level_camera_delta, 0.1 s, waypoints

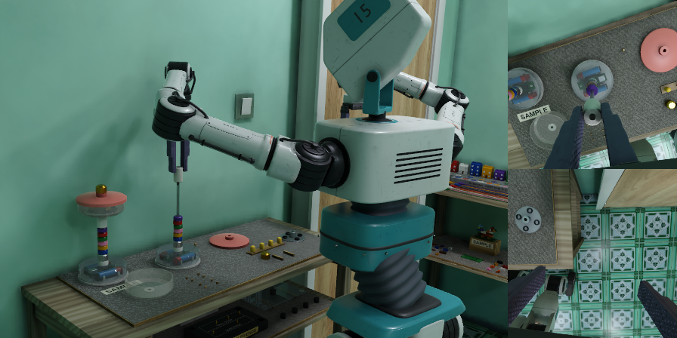R 358 305 1844, 0 100 0, 81 0 59, 128. L -199 334 1528, 0 100 0, 81 0 59, 25. Base. Camera 621, 1 21 98, 100 -3 0

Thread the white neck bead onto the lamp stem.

R500500500 L500541500501500500475 B500500500
